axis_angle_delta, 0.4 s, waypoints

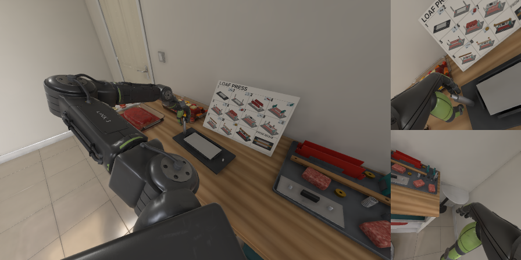R 279 -286 365, 0 0 -100, 100 0 0, 96, tips 15 -12 123, 21 106 124, 4 106 125, -13 107 122, -28 104 102. L 185 680 94, -2 1 -100, -85 -52 1, 25, tips 15 -27 124, 23 -66 125, 6 -67 125, -10 -40 65, -21 -39 59. Base. Head 71 37. Camera 47 83 501, 26 75 -60, 94 -33 0

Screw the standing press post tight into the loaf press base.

right position: 0.0 0.0 0.0
left position: 0.0 -0.1 0.1; rotation: 0.01 -0.03 1.00 29.1; gripper: 2.5; thumb: 0.0 0.0 0.0; index: 0.0 0.0 0.0; middle: 0.0 0.1 0.0; ring: 0.0 0.0 0.0; little: 0.0 0.0 0.1
base: 0.0 0.0 0.0
